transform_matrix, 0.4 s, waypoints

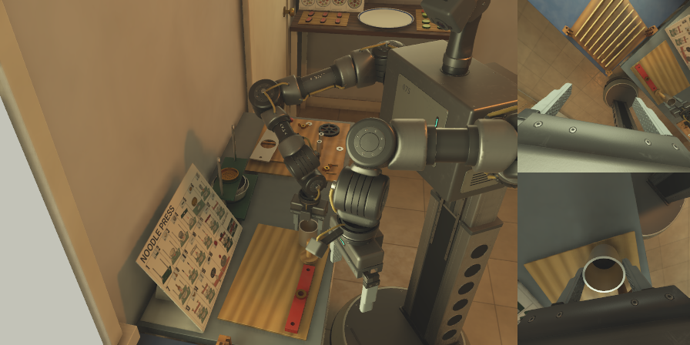R 368 -131 64, 0 0 -100, -78 63 0, 65. L 517 391 471, 0 0 -100, 0 -100 0, 110. Base. Camera 831 888 1168, -22 -76 -61, -95 31 -4
right matrix: -0.628 -0.778 0.002 0.368 -0.778 0.628 -0.002 -0.131 0.000 -0.002 -1.000 0.064; gripper: 0.065
left matrix: 1.000 0.000 0.000 0.517 0.000 -1.000 0.000 0.391 0.000 0.000 -1.000 0.471; gripper: 0.110
base: 0.000 0.000 0.000

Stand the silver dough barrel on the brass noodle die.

right matrix: -0.629 -0.778 0.002 0.368 -0.778 0.629 -0.001 -0.132 -0.001 -0.002 -1.000 0.064; gripper: 0.053
